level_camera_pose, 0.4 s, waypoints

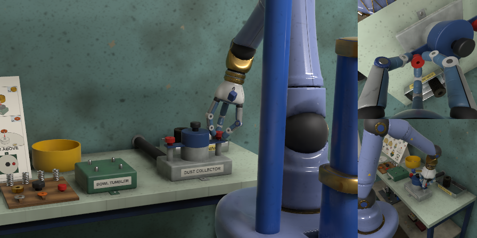R 122 407 1665, -25 96 -10, -83 -16 53, 22, tips 0 -19 146, 18 8 147, -15 10 144. Base. Camera 521, 0 22 98, 100 -1 0
R530602666475596490417484553022t500500500i500500500m500500500 B500500500

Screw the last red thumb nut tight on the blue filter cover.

R531602666475596490494509599007t500508497i487496494m506492497
